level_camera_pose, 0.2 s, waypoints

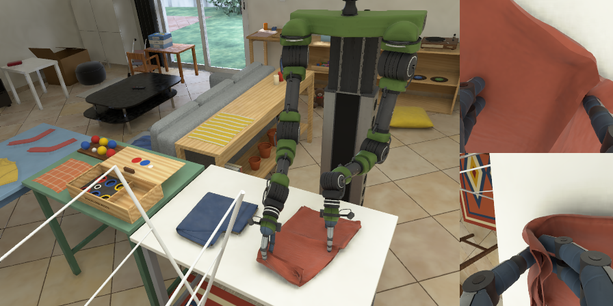R 38 1003 897, -18 89 -43, 34 47 82, 0, tips 0 -5 145, 12 10 148, -12 11 148. L 305 1045 1012, 1 100 0, -25 0 -97, 108, tips 0 61 150, 12 -63 150, -12 -64 150. Base. Camera 1852, -5 52 85, 100 9 0
R510751474482589457534547582000t500500500i500500500m500500500 L576761503501600500475500403108t500500500i500500500m500500500 B500500500

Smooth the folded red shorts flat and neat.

R510751474482589457534546582001t500531480i500473485m500474486 L576759502501600500476500403058t500471501i500522502m500522502 B501500500
